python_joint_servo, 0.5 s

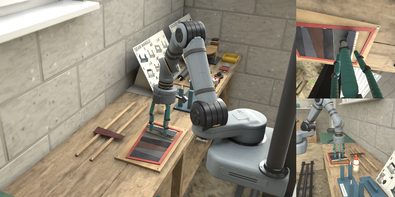R joints -41 83 29 117 -3 42 -113, 429 -95 44, 3 9 -100, 79 -61 -4, 64. Torso joints 723. Base. Camera -41 1135 855, 36 -82 -45, -91 -41 3
arm.servo_j([-0.708, 1.456, 0.513, 2.041, -0.046, 0.738, -1.971])
arm.gripper.move(0.064)
torso.move(0.723)
base.move(0.000, 0.000, 0.000)

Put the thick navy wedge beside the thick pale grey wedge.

arm.servo_j([-0.711, 1.459, 0.529, 2.043, -0.038, 0.717, -1.969])
arm.gripper.move(0.058)
